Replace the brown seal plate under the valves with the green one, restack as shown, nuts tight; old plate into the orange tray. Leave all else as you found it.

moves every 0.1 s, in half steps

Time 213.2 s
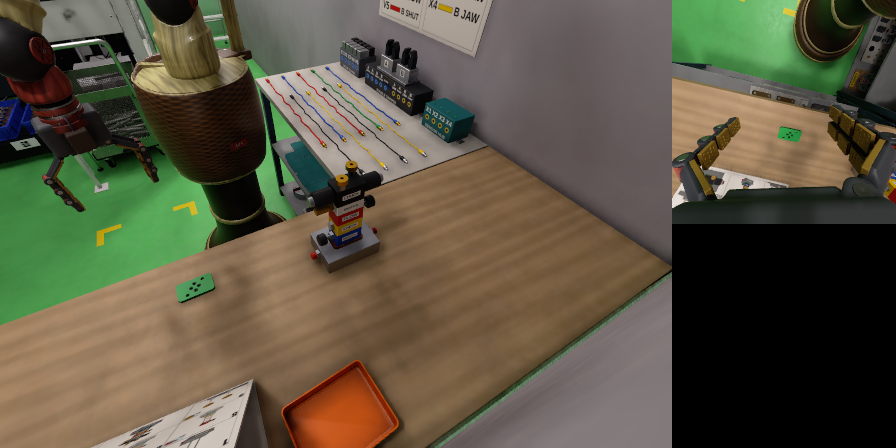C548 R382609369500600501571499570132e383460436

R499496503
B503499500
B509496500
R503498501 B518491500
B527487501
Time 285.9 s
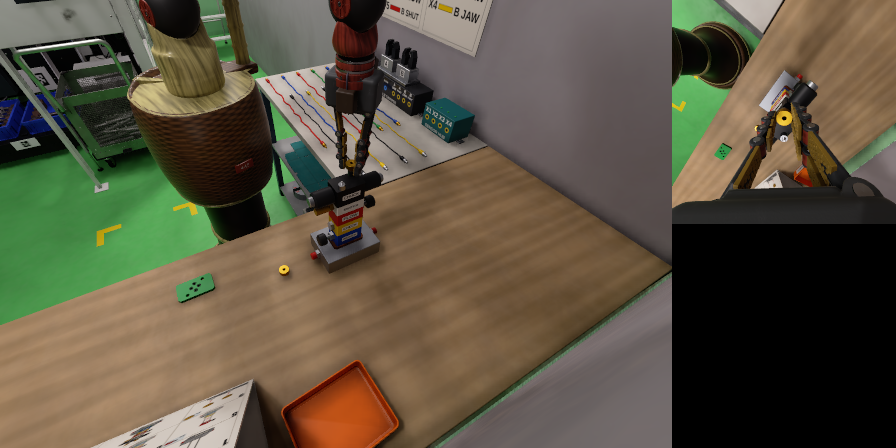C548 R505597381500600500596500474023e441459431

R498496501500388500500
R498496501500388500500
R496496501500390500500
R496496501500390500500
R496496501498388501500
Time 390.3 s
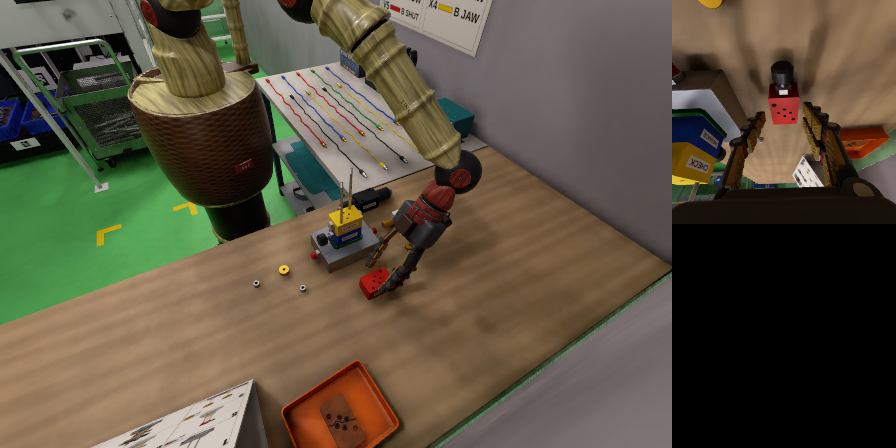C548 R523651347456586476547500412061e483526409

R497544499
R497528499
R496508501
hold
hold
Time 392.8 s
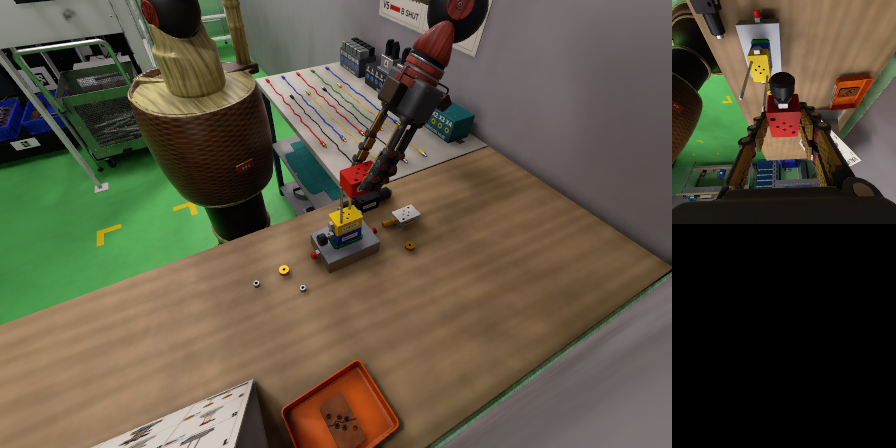C548 R510591366457587475549499413045e462476427

R458490574
R470500555
R485502531
R493498511
hold
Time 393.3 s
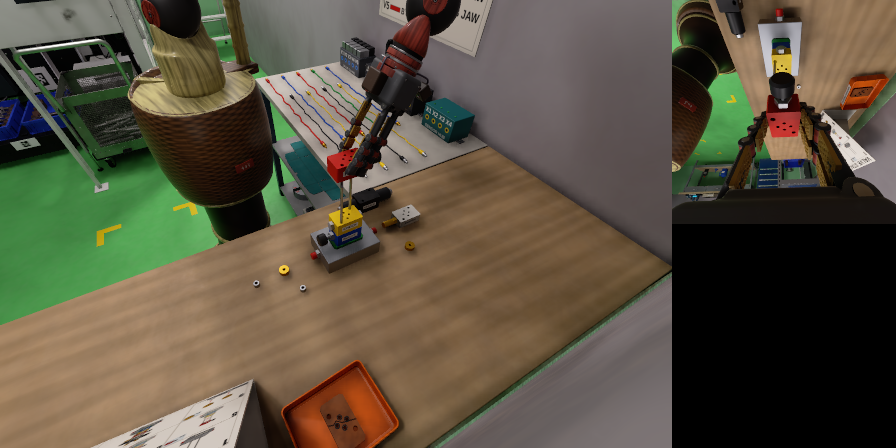C548 R505592376456587476548500412045e457471434

R498492501
hold
hold
hold
R498500501
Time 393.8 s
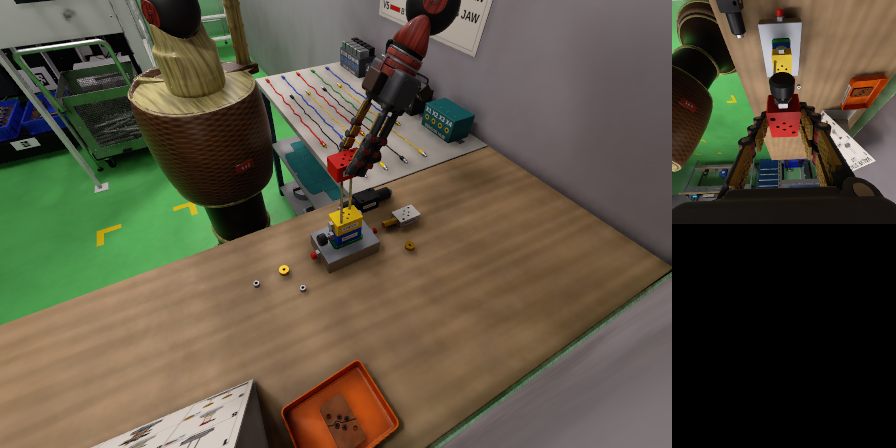C548 R505592376456587476548500412045e457471434

R498510501
R498516501501498502500
R498512501
R498504501500500500500
hold
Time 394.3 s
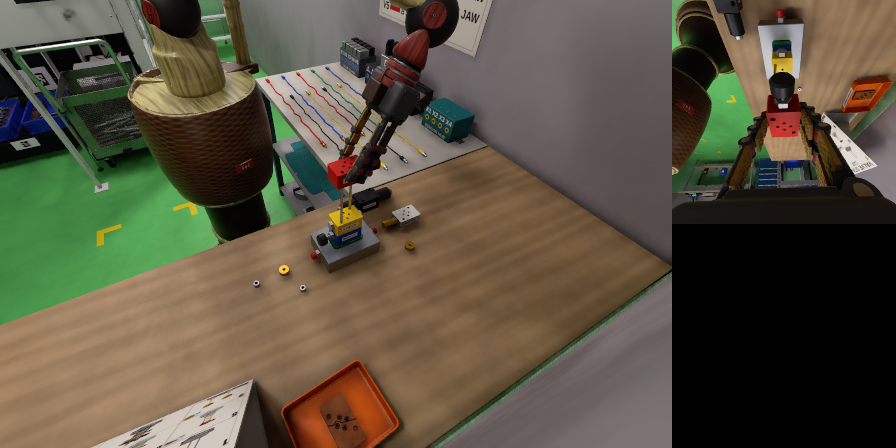C548 R505596376456586476548500413045e459474433

hold
hold
R498510501
R498530501
R498556501
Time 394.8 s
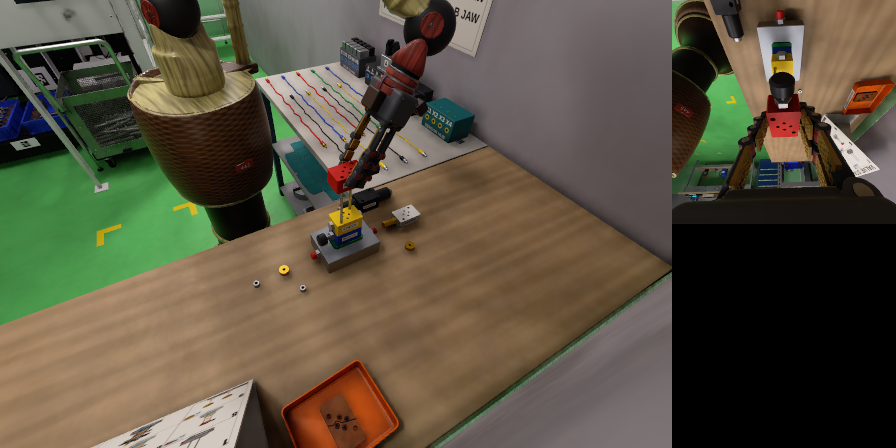C548 R505601376456586476548500412045e460475432

R498570501
R498576501
R498574501
R498560501
R496548501499500498516
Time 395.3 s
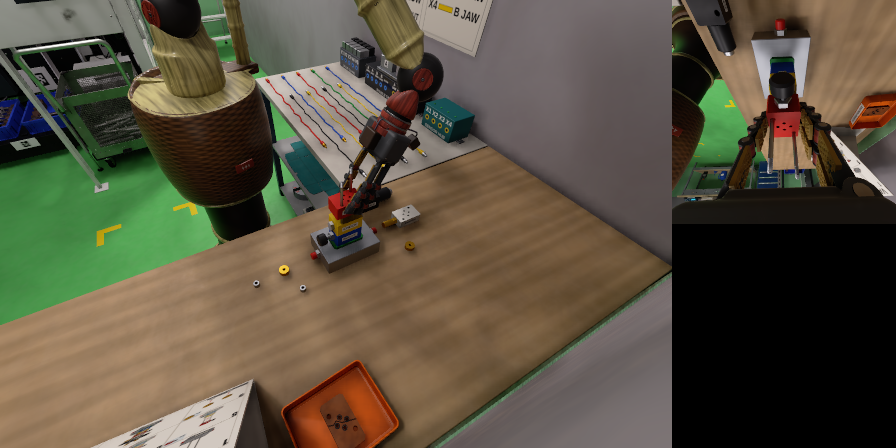C548 R505620376456586476548500412045e467486428

R496532501
R496520501
R498506501
hold
hold
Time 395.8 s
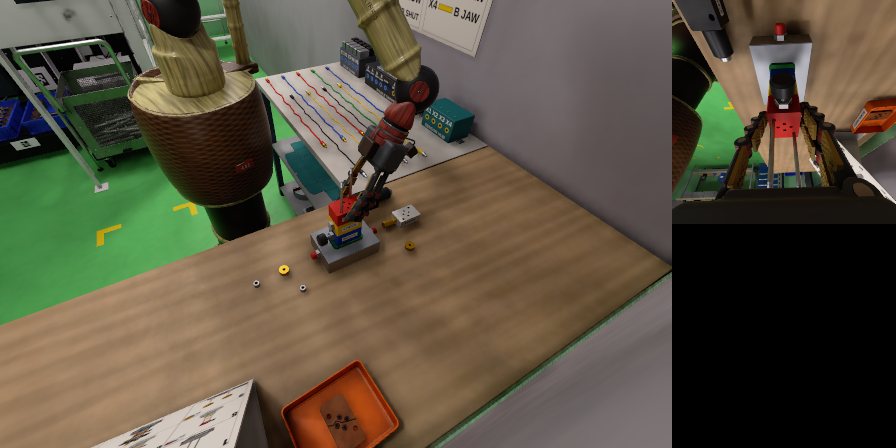C548 R505625376456587476548500412056e469489428

hold
hold
hold
hold
R511478509
R527460516
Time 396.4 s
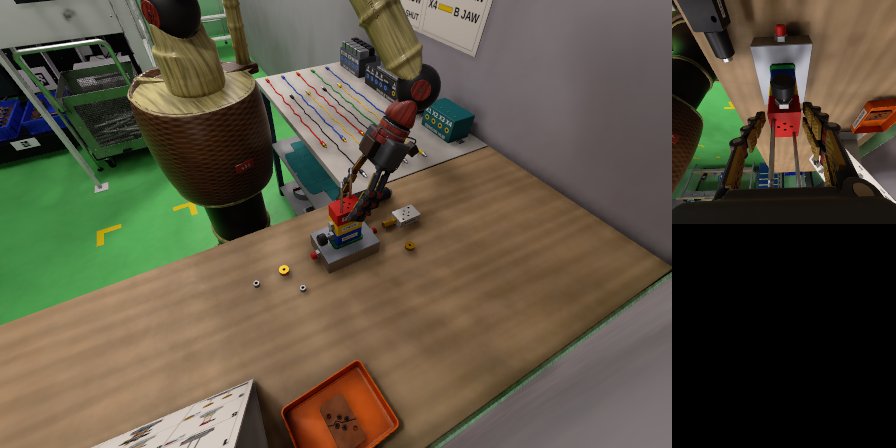C548 R506623377456587476548500412061e469489428

R545440527
R549438532
R556450533
R557476537
R564510543
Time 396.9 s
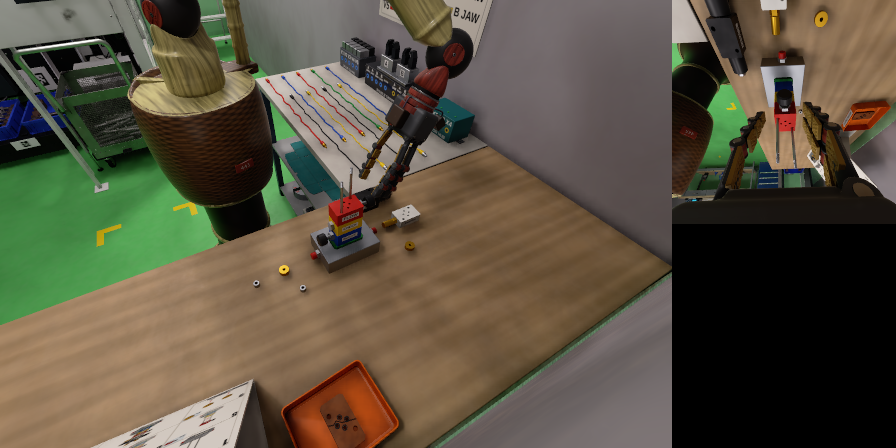C548 R520612386456587475548499413061e472487434

R571538547
R569562546
R564574539500502500500
R555584536
R552586533
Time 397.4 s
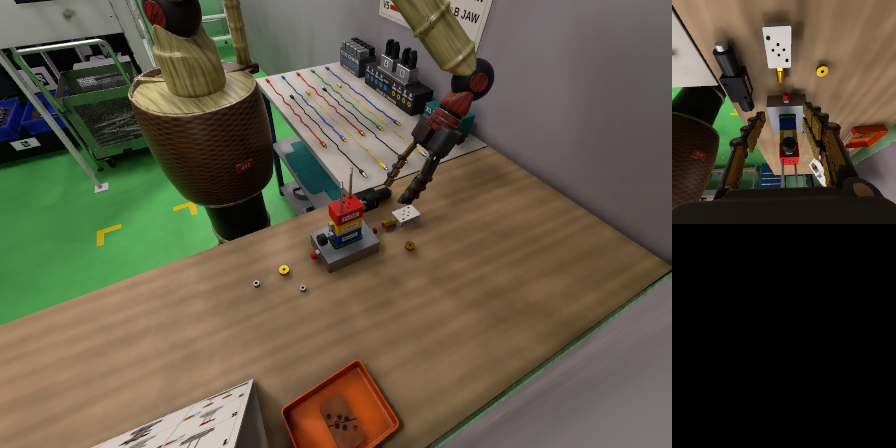C548 R537630396455586476547500412061e486504437

R549588532
R549582532
R540568530
R529548524
R515524514
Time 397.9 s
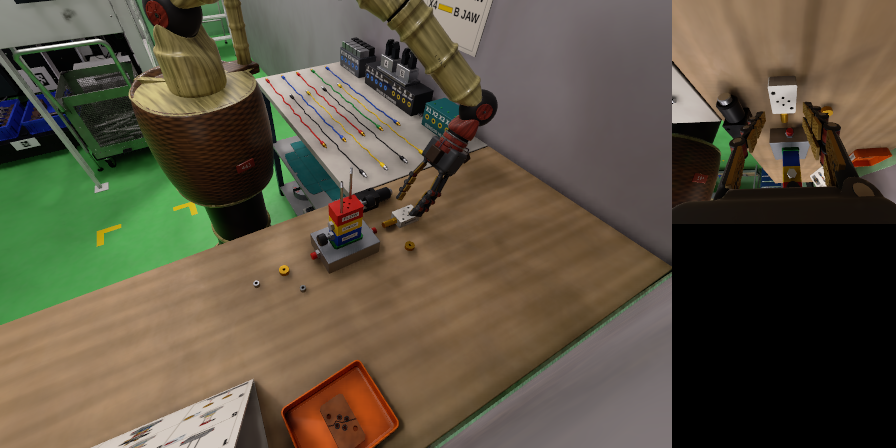C548 R548648403455586476547500412061e496524441

R505508507
hold
R497496499
hold
hold
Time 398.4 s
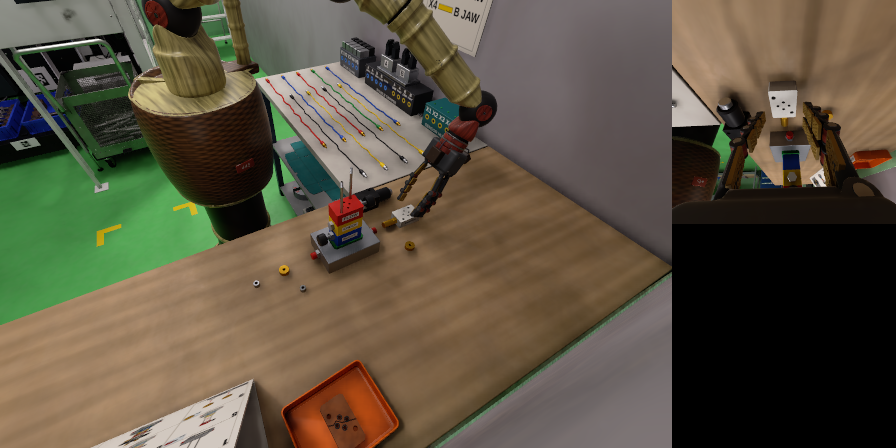C548 R549648404456586476548500412061e496525441

hold
R496514499
R496530499502500499473
R496540499
R499532498
R498518501
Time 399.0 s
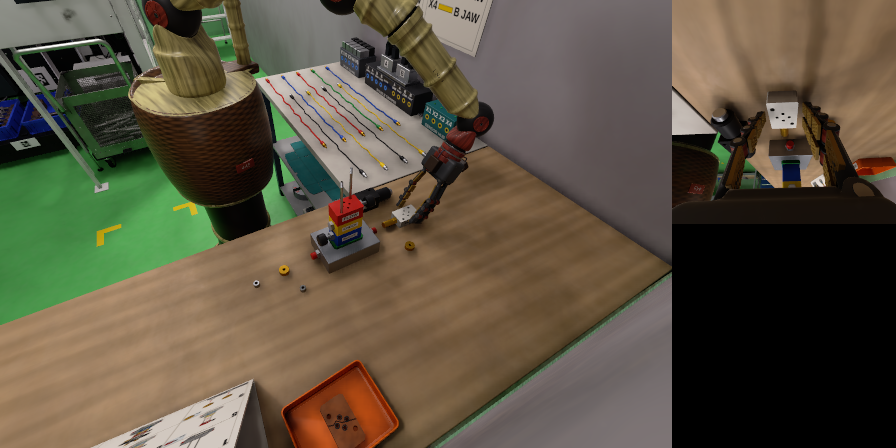C548 R549655403455586477547501412058e497531440

hold
hold
hold
hold
hold
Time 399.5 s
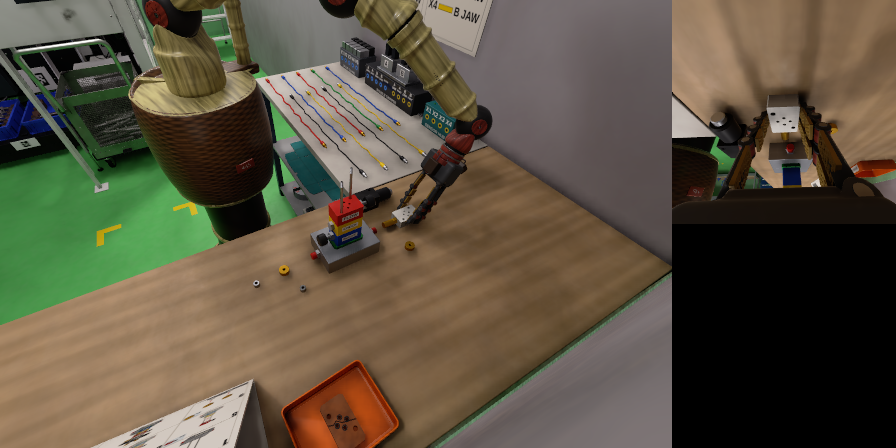C548 R549656404456587477548501412045e498532440

hold
hold
R496494499
hold
hold
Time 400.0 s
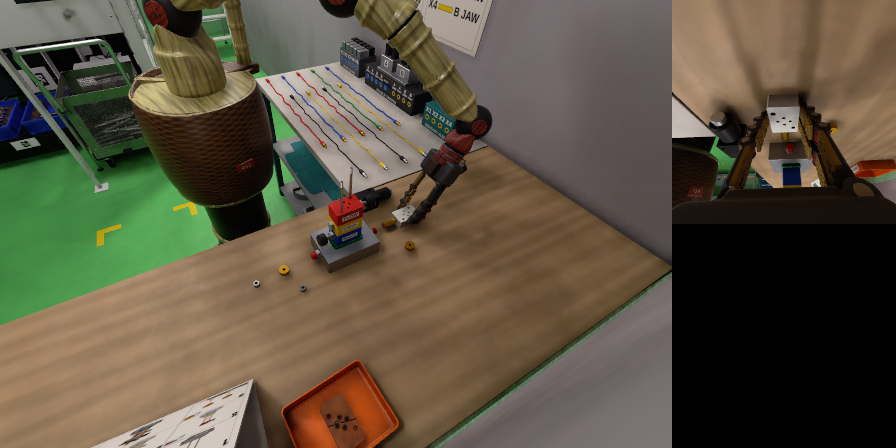C548 R549656403456587477548501412045e497531440

hold
R496470499
R496446499
R500412500
R498392501
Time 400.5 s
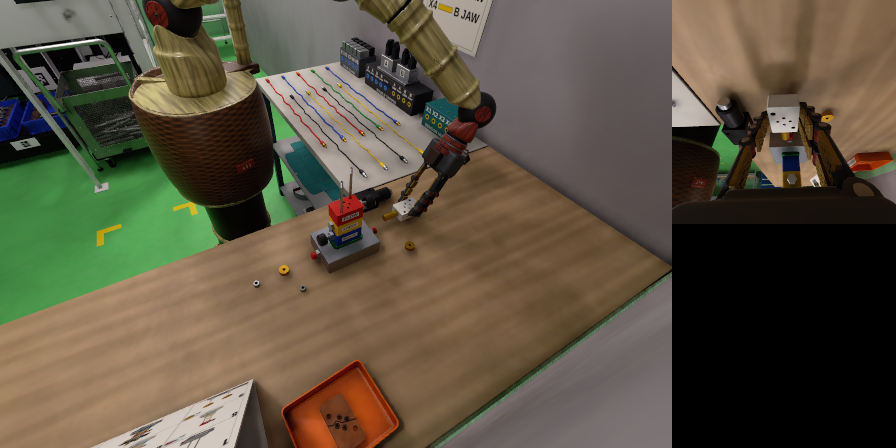C548 R548646403456587477548500412045e496524440

R490382497498500501500
R480382492
R471386485
R466386482
R461386480
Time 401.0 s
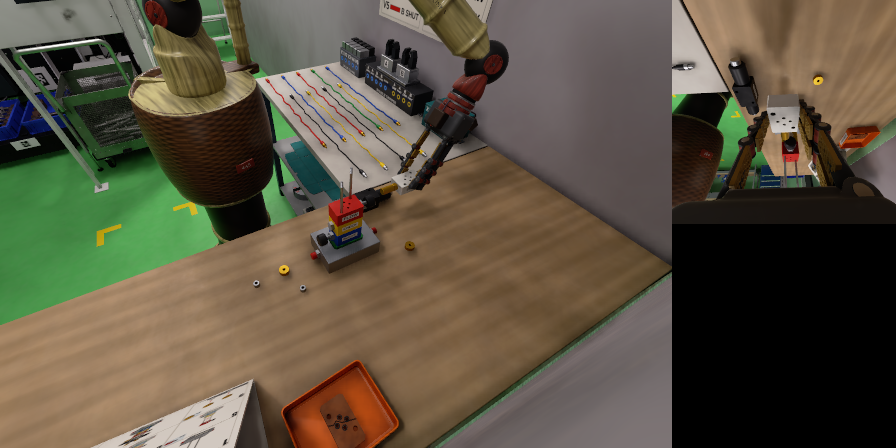C548 R543619400457587476548500412045e488503441

R457386481
R454390478
R449394475
R441402470
R432412462
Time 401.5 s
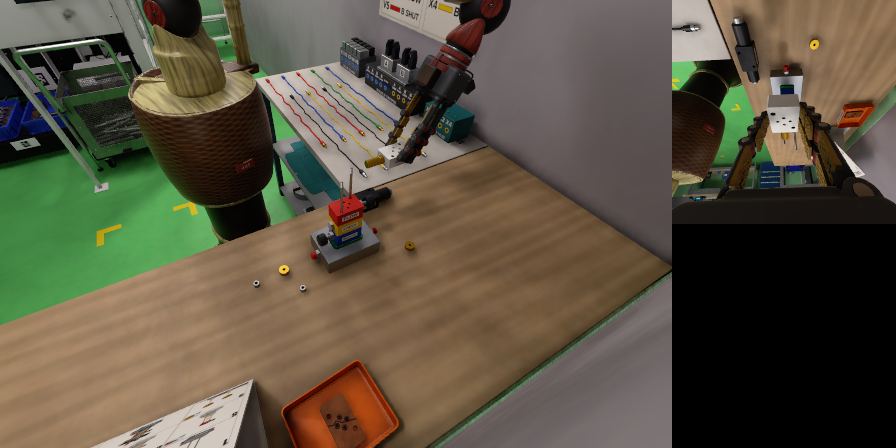C548 R531595394457587476548500412045e474483440

R420432452
R411454444
R408480441
R412498442
R428510451499498503500
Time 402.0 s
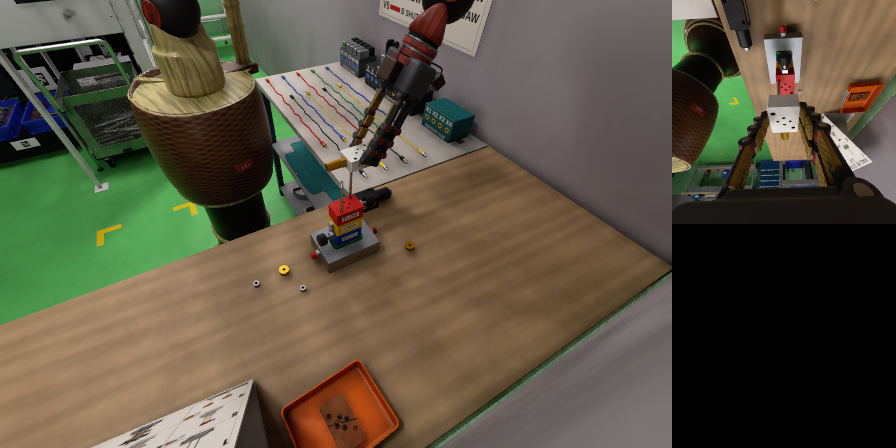C548 R510590380457587477548500412045e460472436

R449510463
R470504481
hold
R496492499
R498494501
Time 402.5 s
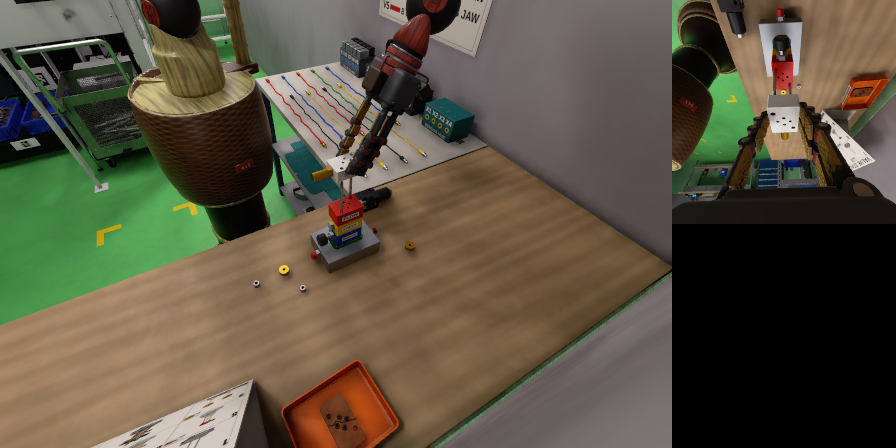C548 R505591376456587476549500413045e457471434

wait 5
R496494501
hold
hold
R498494501
hold
hold
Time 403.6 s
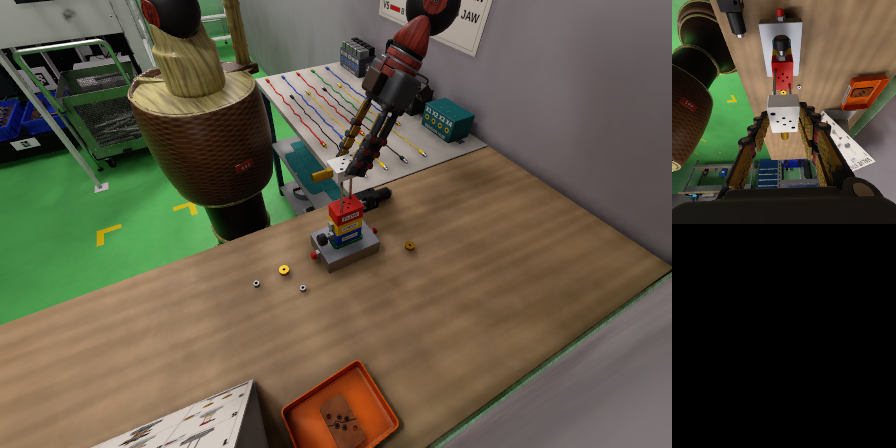C548 R505592376456587476548500413045e457471434

R498502501
R498512501
R496518501
R498514501
R498504501
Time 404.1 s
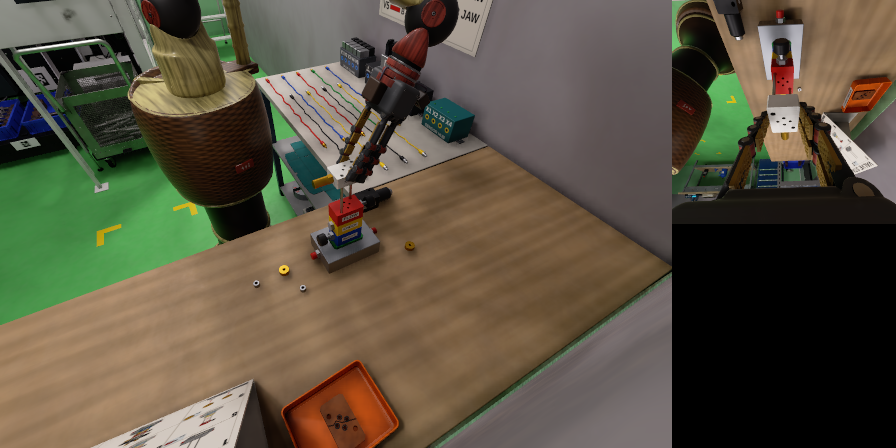C548 R505596376456587476549500413045e459473433

R496498501
hold
hold
hold
R498512501
R498532501
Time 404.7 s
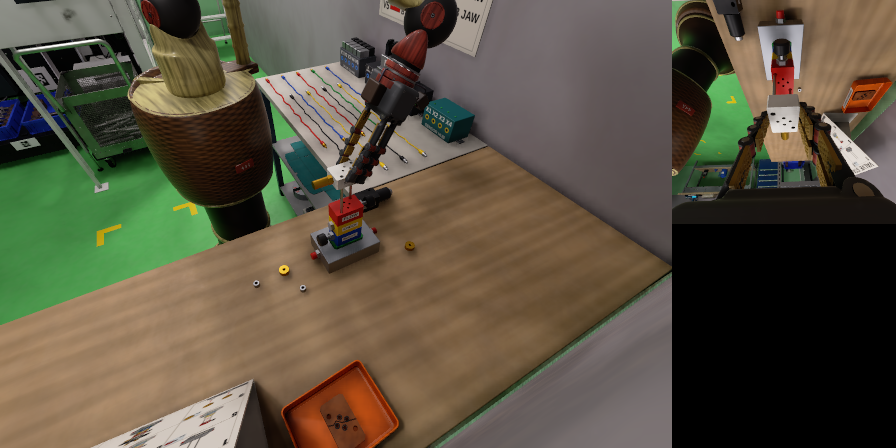C548 R505597376457587476548500413045e459474433

R496556501
R498566501
R498562501
R496550499500500500516
R496532499
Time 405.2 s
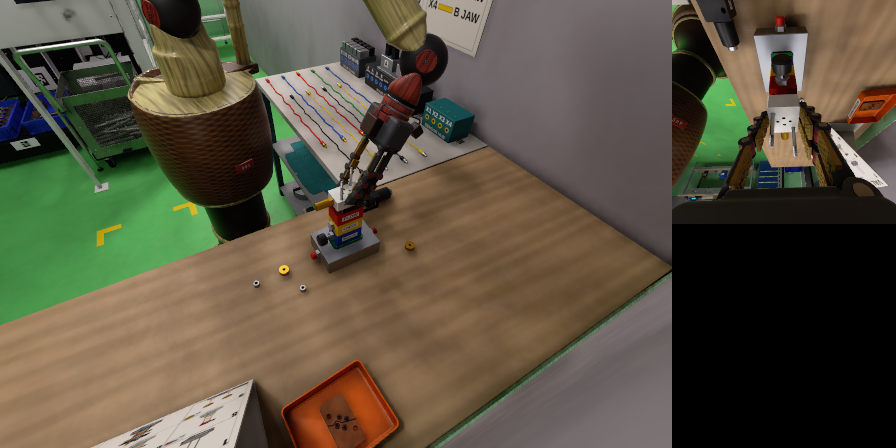C548 R505613376456587476548500412045e465482430

R496520501
R496506501
hold
hold
hold
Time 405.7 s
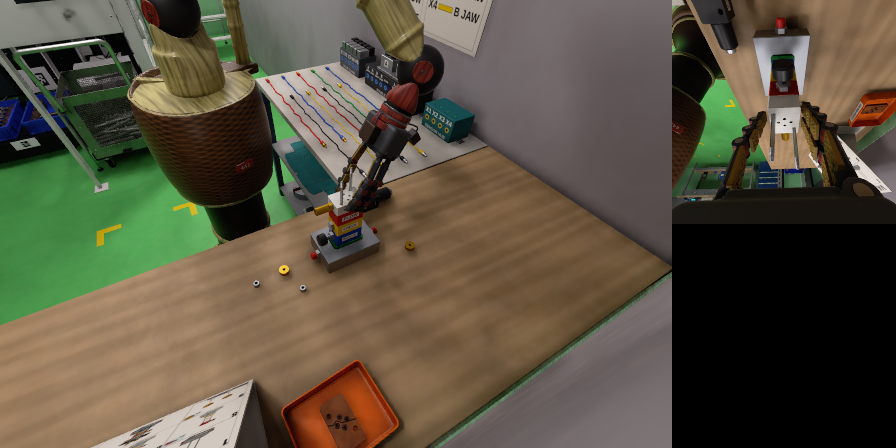C548 R504616376456587476548500412061e466484429

hold
hold
hold
R511484509
R527468516
R545452525
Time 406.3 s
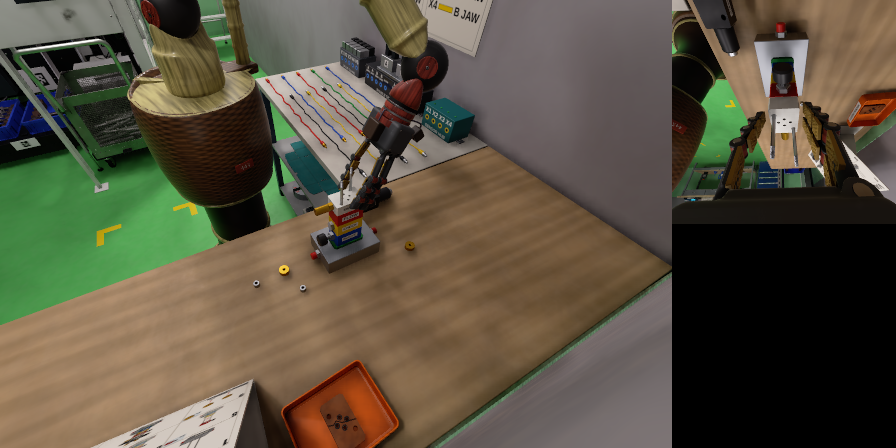C548 R507614378456587476548500413061e467483430

R549450532
R547460539500502500500
R542480547
R532512563
R526538576
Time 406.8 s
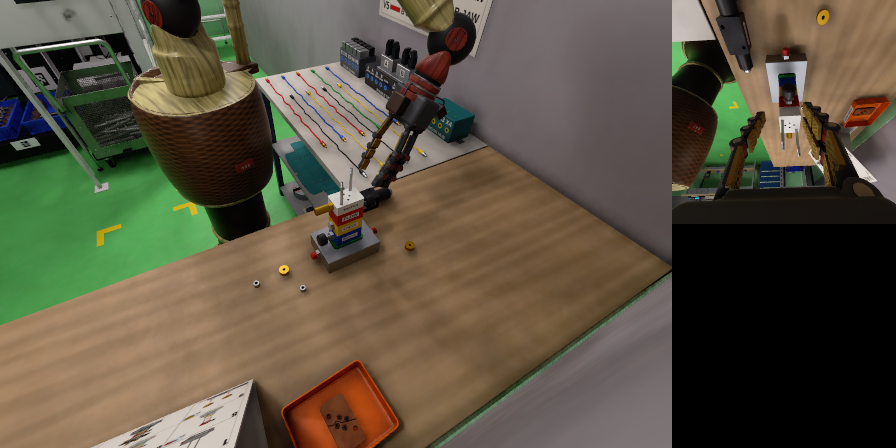C548 R519608389456586476548500412061e471483436

R513562580
R505574575
R493584566
R489588559
R487588555
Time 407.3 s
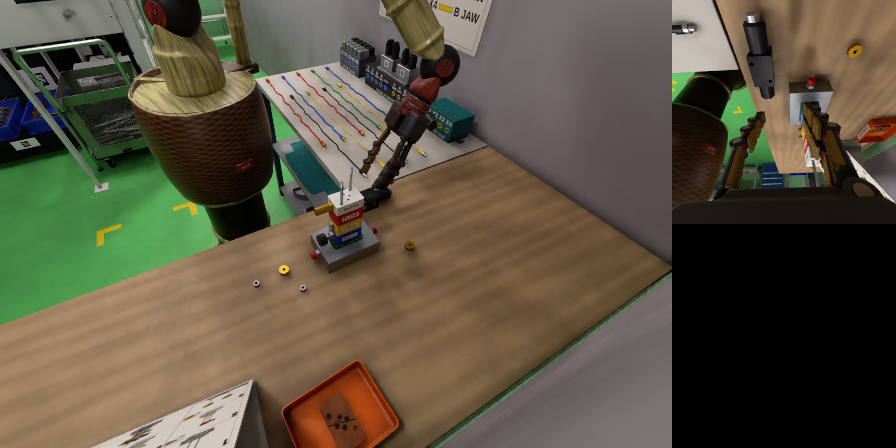C548 R521627406455586476548500412061e478493443

R489584555
R495568546
R497550535
R500526519
R499508509
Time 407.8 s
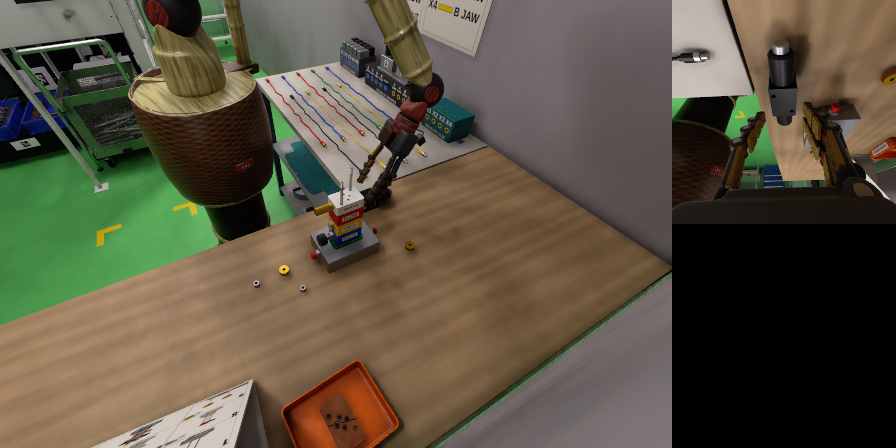C548 R520643417455586476548500412061e484502447

hold
hold
hold
hold
R497512499
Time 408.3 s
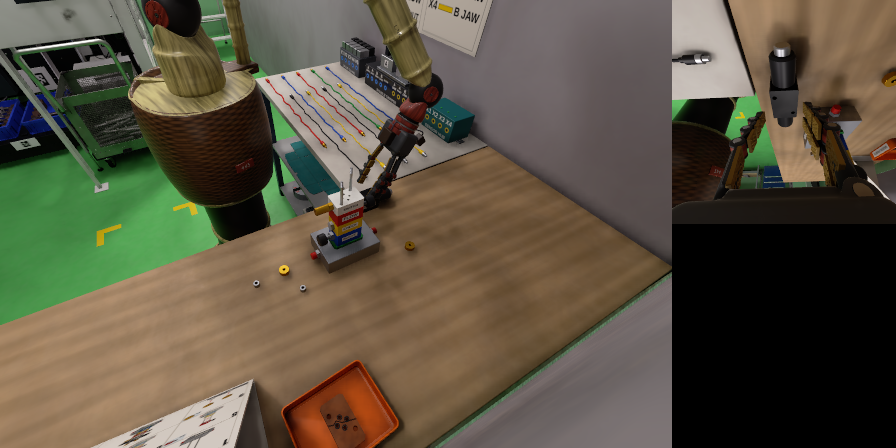C548 R520643417456586476548500412061e484502447

R497526499
R496540499
R497540499501500497473
R496538499
R497528499
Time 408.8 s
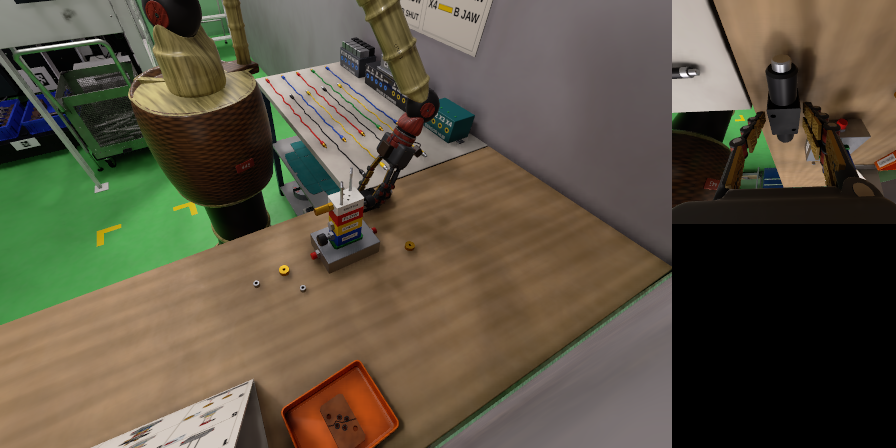C548 R520653417456587477548500412061e486509446

R496516499
hold
R498496501
R496496501500500500500
hold
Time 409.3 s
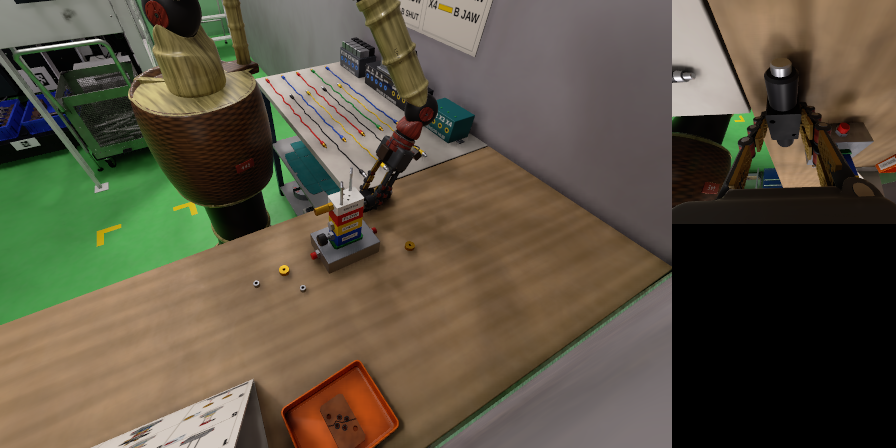C548 R519655416456587476548500412046e487510446

hold
hold
R496474501
R496448501
R500410500
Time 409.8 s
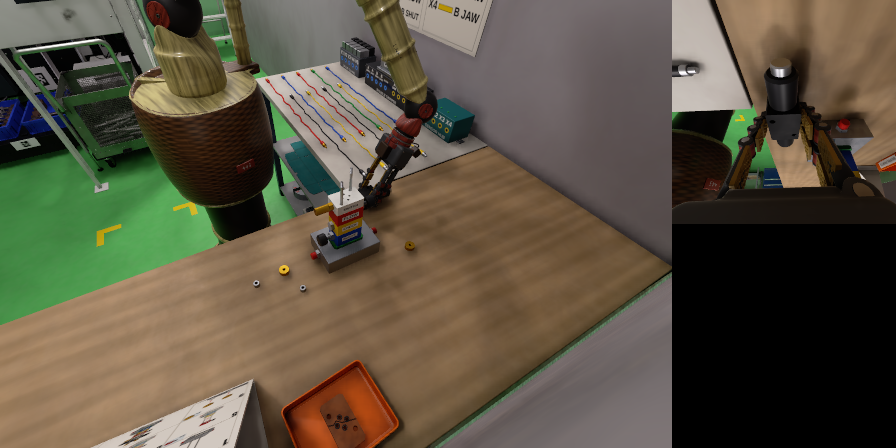C548 R519651417456587477548501412045e486508446

R503384497
R499362492
R493362481
R488368470
R481378464
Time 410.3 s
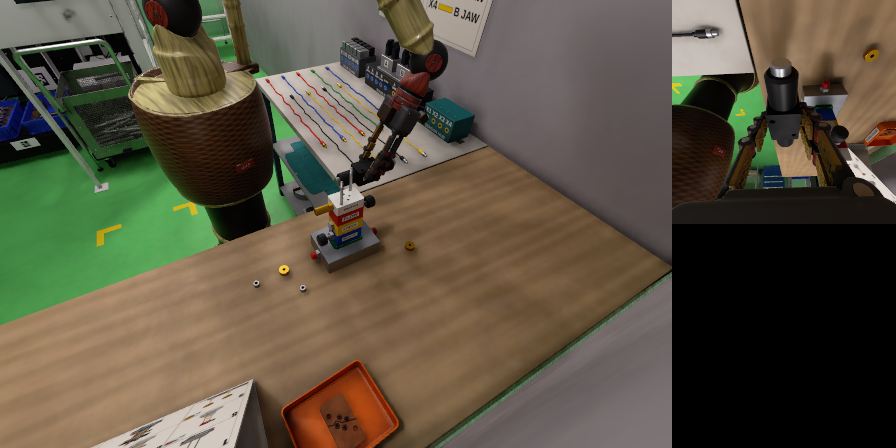C548 R517623413457587477548500412045e475488447

R477378459
R475378458
R472382455
R471386447
R471394434
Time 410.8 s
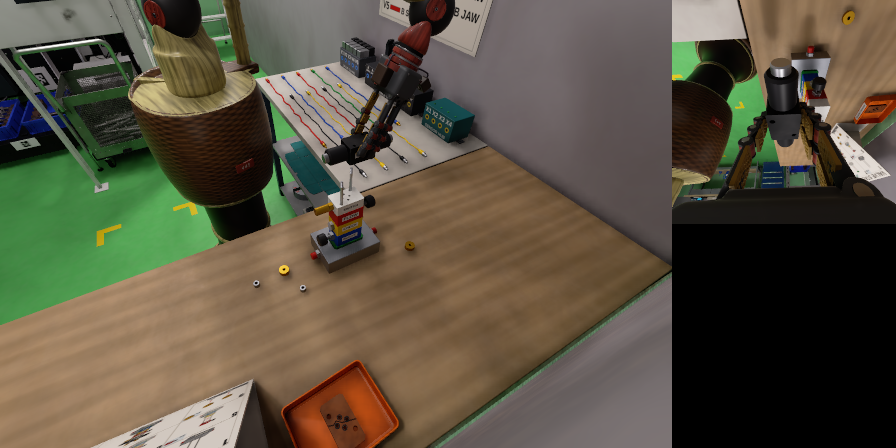C548 R510597401457587477548501412045e462473444

R469408422
R470436409
R475462403498498501500
R483488415
R490500436
